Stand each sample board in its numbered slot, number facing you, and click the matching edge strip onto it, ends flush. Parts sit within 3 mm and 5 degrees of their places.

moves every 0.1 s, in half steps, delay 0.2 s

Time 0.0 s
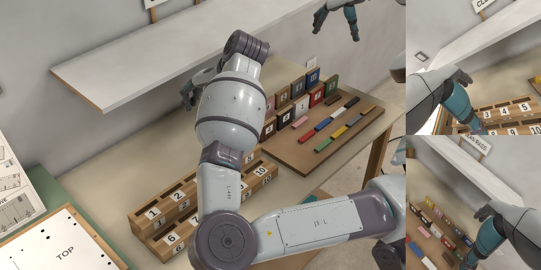C540 R604684601501600500417500556119t521486652i530630654m506630655e728680603 L493680494500600500583500445119t522514652i530370654m506370654e495671374

hold
B496498497
B485493491
B469486482
B456480474
B448477469
B448477468
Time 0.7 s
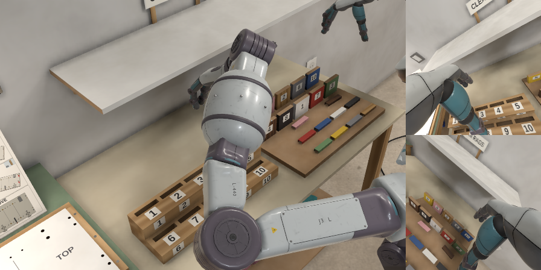C540 R621684602501600500420501559119t521486652i530630654m506630655e746680598 L505681499501600500581499441119t522514652i530370654m506370654e504671380

B454479472
B465484478
B480491488
hold
hold
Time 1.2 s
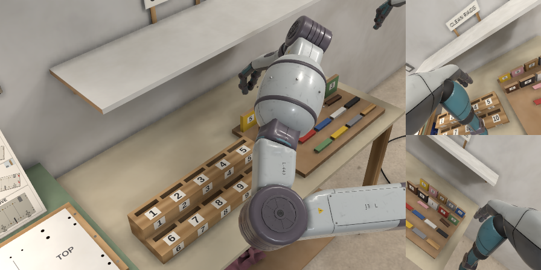C540 R660684600500600500425500566119t521486652i530630654m506630655e782681585 L536680508500600500575500434119t522514652i530370654m506370654e521671389

hold
hold
hold
hold
hold
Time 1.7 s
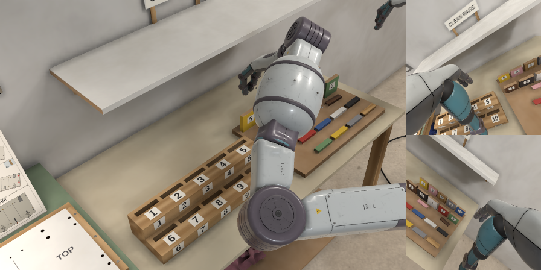C540 R658684600501600500425501566119t521486652i530630654m506630655e781680585 L534681508500600500575500434119t522514652i530370654m506370654e521671389

hold
hold
hold
hold
R500502500
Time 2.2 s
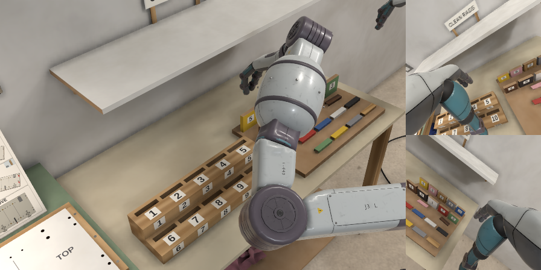C540 R659684600501600500425500566119t521486652i530630654m506630655e782680585 L534681508500600500575500434119t522514652i530370654m506370654e521671389

Re500500500 L500502500e501498498
Re501498498 Le502494497
Re503496499 L500502500e503490495
Re504496498 Le503486490
R500502500e504496498 Le503486490
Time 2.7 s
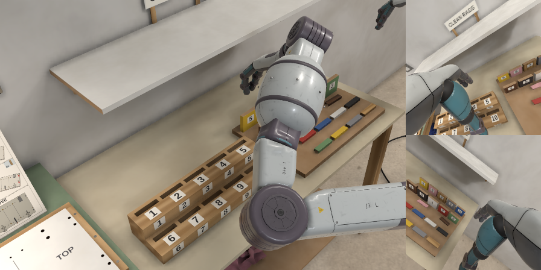C540 R659684600501600500425500566119t521486652i530630654m506630655e782680585 L534681508500600500575500434119t522514652i530370654m506370654e521670389

Re504494498 Le505484491
Re504494498 Le505484491
Re505492496 Le506478490
Re503494495 Le504478489
Re503494495 Le505476487
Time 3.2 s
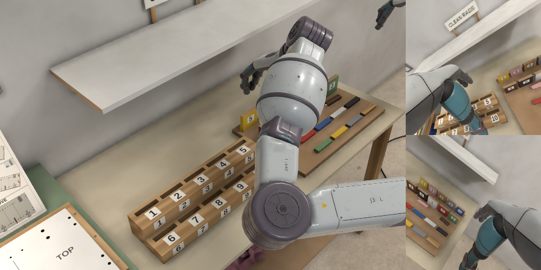C540 R659684600501600500425500566119t521486652i530630654m506630655e782679585 L535681508500600500575500434119t522514652i530370654m506370654e522667387

Re503494495 Le505476487
Re503494495 Le506478490
Re504494493 L500502500e506478490
Re504492493 Le506474490
Re502494492 Le506476490
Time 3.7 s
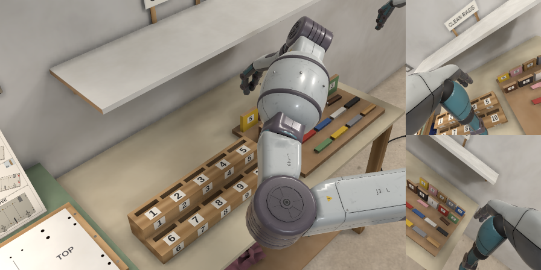C540 R659684600501600500425500566119t521486652i530630654m506630655e783677583 L534681508500600500575500434119t522514652i530370654m506370654e523661384

Re502494492 L500502500e506476490
R500500500e503492490 Le506472490
Re503492490 Le506470490
Re503492490 Le506474490
Re503490490 Le506474490
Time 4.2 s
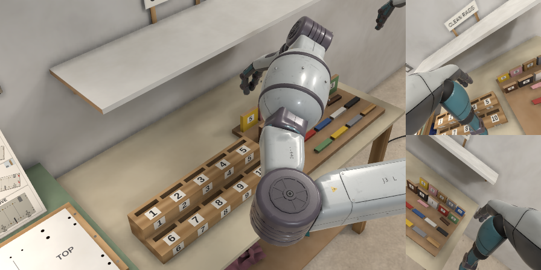C540 R659684600501600500425501566119t521486652i530630654m506630655e784674581 L534681508500600500575500434119t522514652i530370654m506370654e525653381

Re504488489 Le507474492
R499498497e504488489 Le508470491
Re504488486 L500498500e508468491
Re505484484 Le509464489
R500500500e505486487 Le508470491
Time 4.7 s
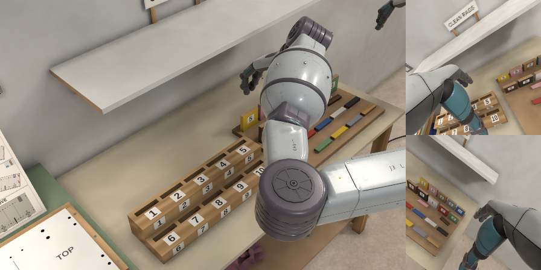C540 R659684600501600500425501566119t521486652i530630654m506630655e785672579 L534681508500600500575500434119t522514652i530370654m506370654e526647380

Re503488490 L500500500e506476494
Re502492492 Le505484496
R499496502 L500494500
R500496500e503494495 Le504488498
Re502496497
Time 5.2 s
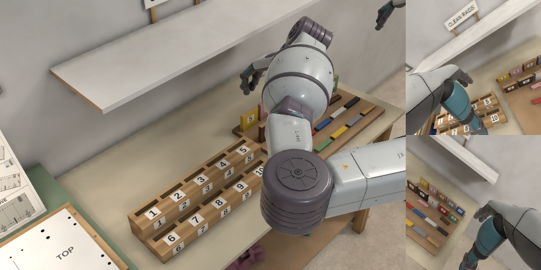C540 R659684600501600500425501566119t521486652i530630654m506630655e786669576 L534681508500600500575500434119t522514652i530370654m506370654e528640378

hold
hold
hold
hold
hold
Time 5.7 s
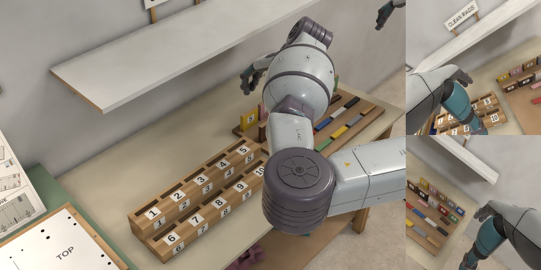C540 R659684600501600500425501566119t521486652i530630654m506630655e787668575 L534681508500600500575500434119t522514652i530370654m506370654e529639377

R513498510500492500500 L503498511t500499500i500501500m500502500
R527498518500482500500 L507502523t500495501i500505501m500505500
R539500528500474500500 L515514537t500492501i500508501m500508500
R547500535500472500500 L518526543t500490501i500509501m500510500
R550500537500470500500 L518534548t500490500i500510500m500511500
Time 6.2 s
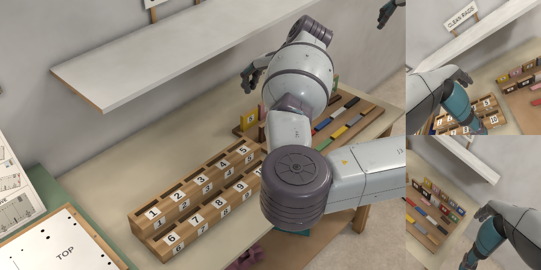C540 R663684603501600500418500558119t521486652i530630654m506630655e788675571 L536682511500600500575500434113t522509653i530376655m506375654e528639382

R550500534500468500500 L516536547500502500500t500490500i500510500m500511500e494512550
R550500534500468500500 L517536545t500490500i500510500m500511500
R549498536500470500500 L516536544502502501500t500489500i500510500m500510500
R549500536500470500500 L517538545502504501500t500489500i500510500m500510500
R548500533500470500500 L518536548t500489500i500510500m500511500
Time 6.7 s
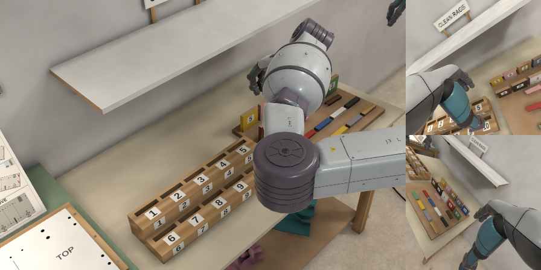C540 R676684612500600500406500533119t521486652i530630654m506630655e790685564 L540691523500600500575500433079t522492653i530393655m506392654e526644395

R539500528500474500500 L518536548500504500500t500490500i500510500m500511500
R529500522499482497500 L518534548500504500500t500491500i500511500m500511500e499514546
R516500512499490497500 L517534545500506500500t500491500i500511500m500511500e501512545
L517534545t500491500i500511500m500511500e501516545
L518532548502504501500t500491500i500506500m500506500e503518546
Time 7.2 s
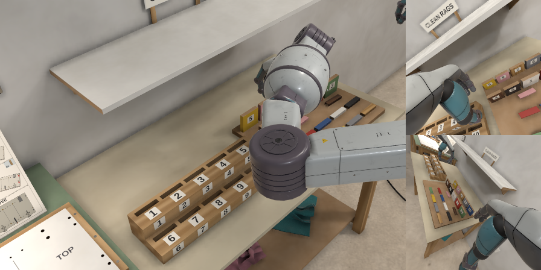C540 R685684618500600500401500514119t521486652i530630654m506630655e790686563 L545700535500600499572499431047t522477653i530410655m506410655e526648407

L518534548502504501500t500490500i500507500m500505500
L517530550502506501500t500498499i500505499m500502499
L518532548t501486496i500514496m500508498
L520532549500504500500t499499500i500501500m500502500
L518532548500504500500t500497500i500501500
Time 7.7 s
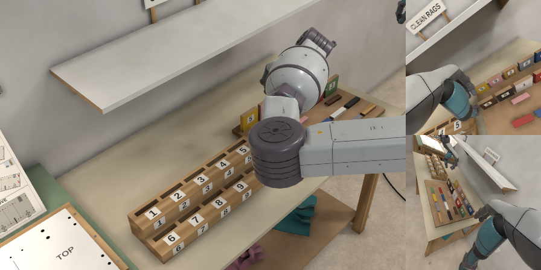C540 R685684618500600500401500514119t521486652i530630654m506630655e790686563 L549709548500600500569500428023t522465652i530423654m506419654e528653419

L518532548t501487497i500507498m500504499e510514546
L518532548502504501500t500502501i500497501m500499501e512512547
L518532548e514516548
R500500500 L518536548m500497501e515520546
L519536546
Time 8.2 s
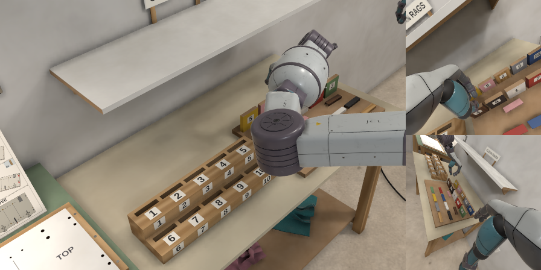C540 R685684618500600500401500514119t521486652i530630654m506630655e791686563 L554717560500600499567500426019t522461652i530422654m506421655e531657432

L517538542
L512544535
L510546527
L506542513
L501534505e505514503
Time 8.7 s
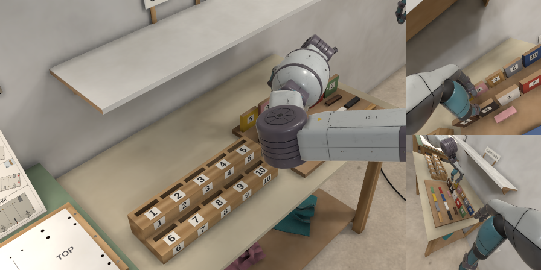C540 R685684618500600500401500514119t521486652i530630654m506630655e791686563 L558726569500600499567500426024t522464653i530420655m506420655e534662440

L500518500
hold
hold
hold
hold
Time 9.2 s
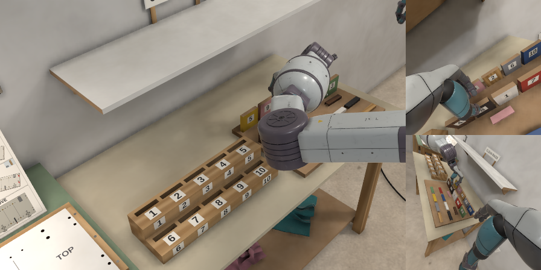C540 R685684618500600500401500514119t521486652i530630654m506630655e790686563 L558732570500600500567500426024t522464653i530420655m506420655e536666442

L497510498
L495522497
L493534496
L494536499t500498500i500503500m500502500
L498532499t500494500i500506500m500505500
L500524500i500506500m500505500e502508501
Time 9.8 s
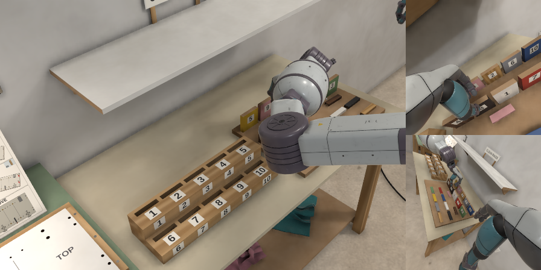C540 R685684618500600500401500514119t521486652i530630654m506630655e791686563 L557737570500600500567500426024t522464653i530420655m506420655e536668441

L500516500t500495500i500506500m500505500e501502503
L500508500t500496500i500506500m500505500
Lt500501500i500501500m500505500
Lt500498499i500503499m500501500
Lt501491498i500506498m500501499
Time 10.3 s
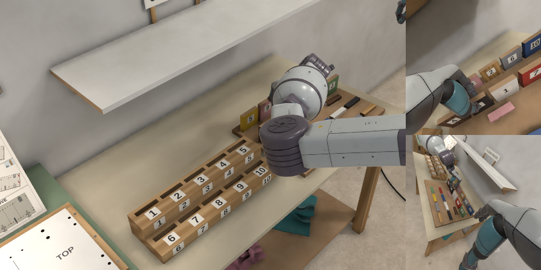C540 R685684618500600500401500514119t521486652i530630654m506630655e790686563 L557741570500600500567500426012t521460654i530427656m506427655e537670441

Lt501484496i500510497m500502498
Lt502481494i500512495m500505497
hold
L500496500i499513496m500506498
L500488500i499513496
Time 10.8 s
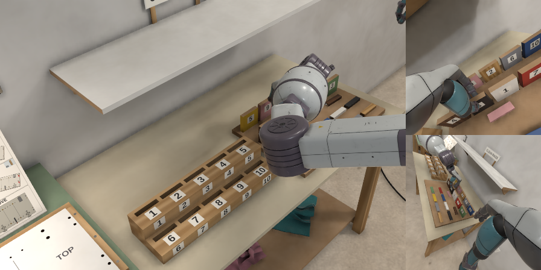C540 R685684618500600500401500514119t521486652i530630654m506630655e790686563 L557742570500600500567500426010t522458653i530428655m506427654e537670441

L500480500
L500474500
L500472500
L500474500
L500484500
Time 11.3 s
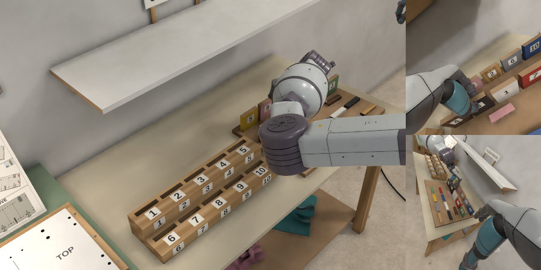C540 R685684618500600500401500514119t521486652i530630654m506630655e790686563 L557737570500600500567500426010t522458653i530428655m506427655e536668441

hold
hold
hold
L500480500
L501458498e493474500
L504426493e489458498
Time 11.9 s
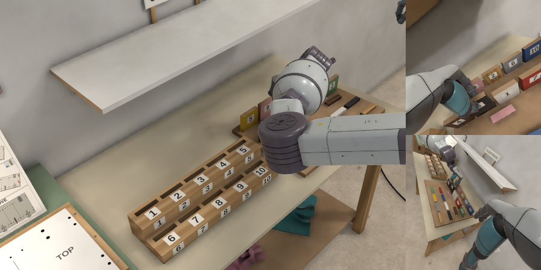C540 R685684618500600500401500514119t521486652i530630654m506630655e790686563 L557734570500600500567500426010t522458653i530428655m506427655e536667441

L510412487e487454495
L513412478e487458487
L514430464e485466477
L508450451e485474463
L499472439e484484449
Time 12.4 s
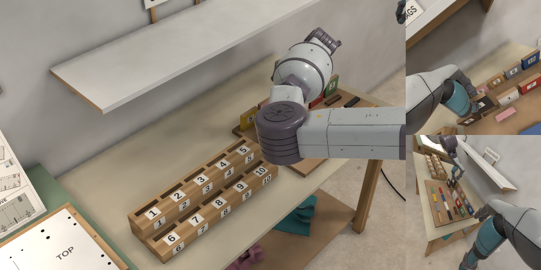C540 R685684618500600500401500514119t521486652i530630654m506630655e790686563 L559716566500600500567501426010t522458653i530428655m506427655e533659440

L482494420e481494422
L464508404e481500398
L441518391500498500500e482500373
L424524385e488498363
L409524386500500500500e496492358
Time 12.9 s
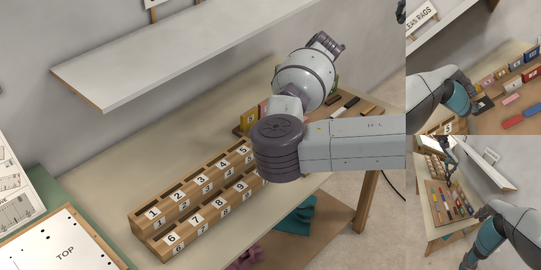C540 R685684618500600500401500514119t521486652i530630654m506630655e790686563 L555712547499600501567501426010t522458653i530428655m506427655e529655423

L404520392e503490358
L399514396503500499500e512486365
L396512397e517484373
L392506399502500501500e522480380
L391504401e525480391
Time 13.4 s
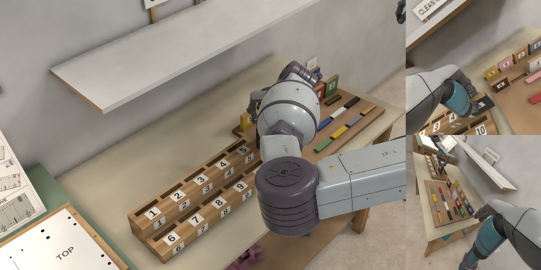C540 R685684618500600500401500514119t521486652i530630654m506630655e790686563 L529717517499600502567503426010t522458653i530428655m506427655e529653382

L390496403502500501500e527476402
L392496404e530478411
L397496407e529480424
L406498412e527482435
L424510425e521490452
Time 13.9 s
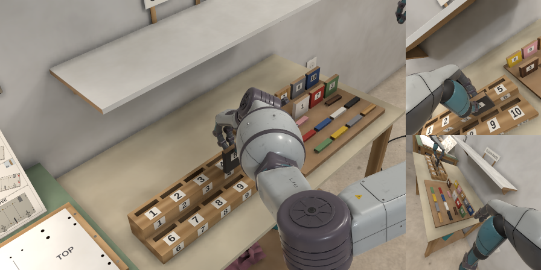C540 R685683618500600500401500514119t521486652i530630654m506630655e790686563 L501717492498600503567503426010t522458653i530428655m506427655e536647358

L443514443e517494464
L466530464e510500478
L482542480
L493542491
L499536497
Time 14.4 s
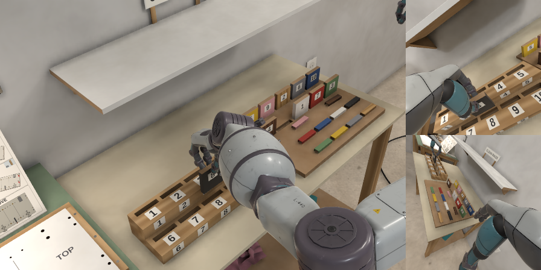C540 R685684618500600500401500514119t521486652i530630654m506630655e790686563 L488723479498600503567503426010t522458653i530428655m506427655e539646350

L500520500
hold
hold
hold
hold
L502510501501500503500
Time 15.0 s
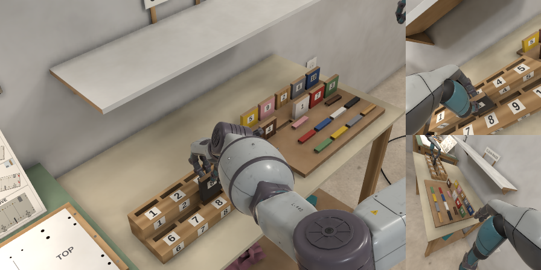C540 R685684618500600500401500514119t521486652i530630654m506630655e790686563 L488728479498600503567503426010t522458653i530428655m506427655e539648350

L505518503
L505520503
L501512503
L500510500
L501508498
L501508498
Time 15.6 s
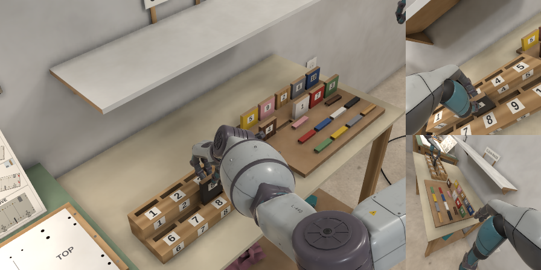C540 R685684618500600500401500514119t521486652i530630654m506630655e790686563 L488731479497600503567504426010t522458653i530428655m506427655e539649351

L498508499
L499510502
L500510500
L500506500
Lt501483495i499514495m501507497
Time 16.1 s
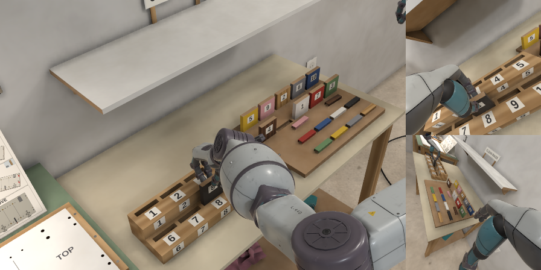C540 R685684618500600500401500514119t521486652i530630654m506630655e790686563 L489734479497600503567504426010t522458653i530428655m506427655e539650351

hold
hold
L500508500
L500516500
L500520500
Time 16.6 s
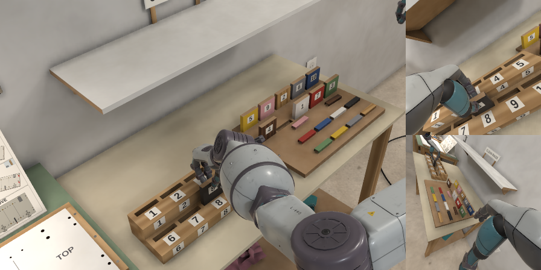C540 R685684618500600500401500514119t521486652i530630654m506630655e790686563 L488734479497600503567504426010t521458653i529429655m506428655e539651351

L500516500
L500512500
L500508500t501487497i500510497m500504498
L500502500t500496499i500503499m500501499
Lt500500499i500499500m500499500
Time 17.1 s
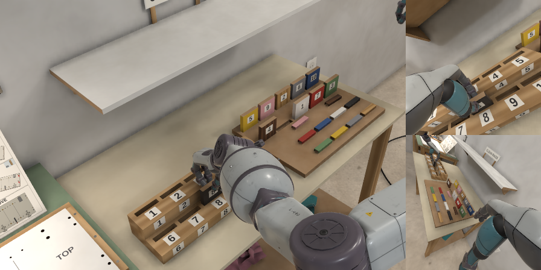C540 R685684618500600500401500514119t521486652i530630654m506630655e790686563 L488738479497600503567504426010t521458653i529429655m506428655e539652352

Lt500501500
Li500499500m500499500
Lt500501500m500499500
Lt500502500i500497500m500497500
Lt500504499i500494499m500496500
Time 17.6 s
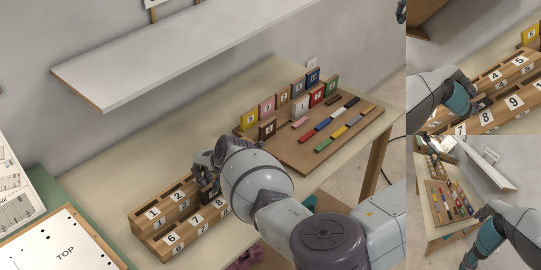C540 R685684618500600500401500514119t521486652i530630654m506630655e790686563 L488738479497600503567504426014t521461654i529427656m506426655e539652352

Lt500503500i500495499
Lt501500500
hold
hold
L500496500t500499500i500501500
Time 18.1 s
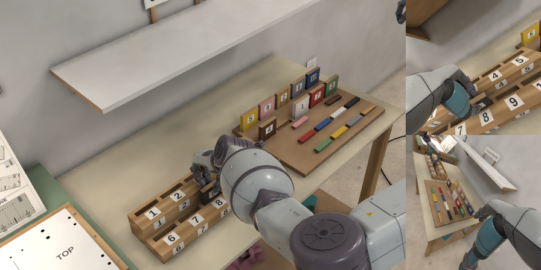C540 R685684618500600500401500514119t521486652i530630654m506630655e790686563 L488738479497600503567504426021t522463653i530421654m506422655e539652352

L500482500
L502468501
L510466511
L520474521500498500500e494490510
L537484543
L556488563t500501500i500498500m500498500
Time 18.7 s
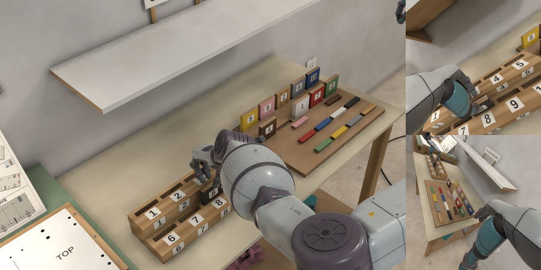C540 R685684618500600500401500514119t521486652i530630654m506630655e790686563 L490733480497600503567504426020t522462653i529422654m506422655e539650352

L576496587t500502500
L586496602e471522576
L593498611e469522591
L596498613498502499500e471524604
L596500613e475526609
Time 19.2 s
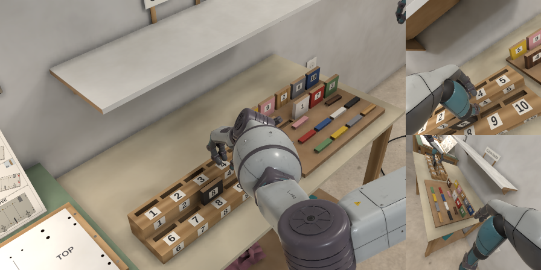C540 R685684618500600500401500514119t521486652i530630654m506630655e791686563 L507731500497600503568505426024t521464653i530420654m506420655e533655368

L596500613e480530616
L594500612498500499500e486528622
L594498612e492526628
L595496614498500499500e499522632
L596498613498502499500e507522634
